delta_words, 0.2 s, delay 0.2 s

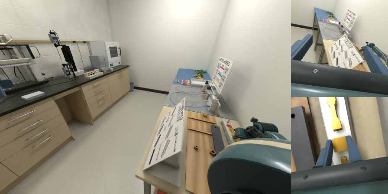R 596 536 416, 18 88 44, 93 0 -38, 29. L -300 80 184, 67 7 74, 74 -13 -66, 110. Base. Camera 598, 0 49 87, 100 0 0

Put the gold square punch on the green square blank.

R left 1 down 1 tipnear 1 close 6 L right 0 B500500500
